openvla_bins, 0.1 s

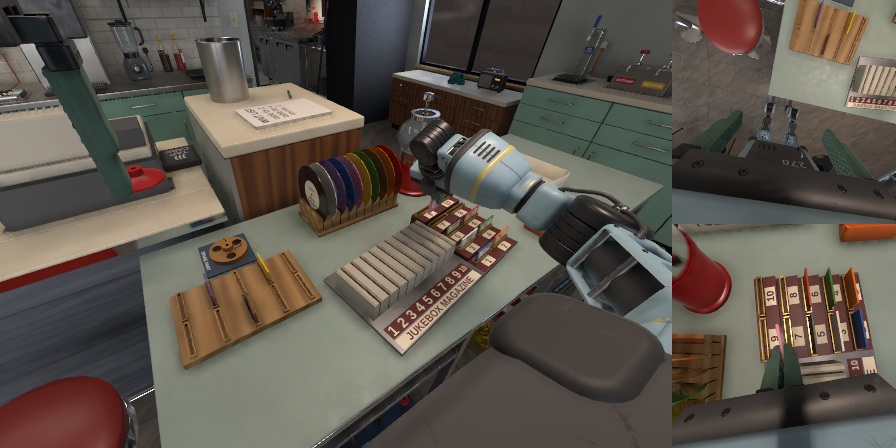R 270 -68 759, 34 48 81, 71 43 -55, 3. L -192 -11 157, 0 78 62, 85 -33 42, 110. Base. Head -32 38. Camera 555, 0 -79 -62

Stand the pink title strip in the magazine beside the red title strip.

134 133 135 127 132 131 0 128 128 128 128 128 128 255 128 128 128 128 128
